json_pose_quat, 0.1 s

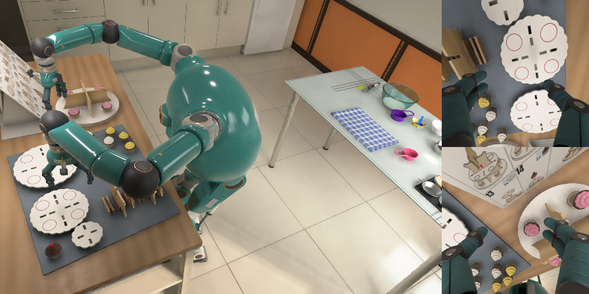R 590 -135 123, 0 1 -100, -25 -97 -1, 94, tips 0 -56 145, 12 55 146, -12 55 147. L 480 290 131, 0 1 -100, 99 11 0, 95, tips 0 57 146, 12 -55 147, -12 -55 147. Base. Camera 244 1020 981, -22 -69 -69, -97 18 13
{"right": {"position": [0.590, -0.135, 0.123], "rotation": [0.004, -0.992, 0.127, -0.001], "gripper": 0.094, "thumb": [0.000, -0.056, 0.145], "index": [0.012, 0.055, 0.146], "middle": [-0.012, 0.055, 0.147]}, "left": {"position": [0.480, 0.290, 0.131], "rotation": [0.005, -0.667, -0.745, -0.003], "gripper": 0.095, "thumb": [0.000, 0.057, 0.146], "index": [0.012, -0.055, 0.147], "middle": [-0.012, -0.055, 0.147]}, "base": [0.000, 0.000, 0.000]}

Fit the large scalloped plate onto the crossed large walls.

{"right": {"position": [0.592, -0.115, 0.117], "rotation": [0.003, -0.978, 0.208, -0.002], "gripper": 0.095, "thumb": [0.000, -0.057, 0.145], "middle": [-0.012, 0.055, 0.146]}, "left": {"position": [0.495, 0.280, 0.123], "rotation": [0.005, -0.664, -0.748, -0.003], "index": [0.012, -0.056, 0.147], "middle": [-0.012, -0.056, 0.147]}}
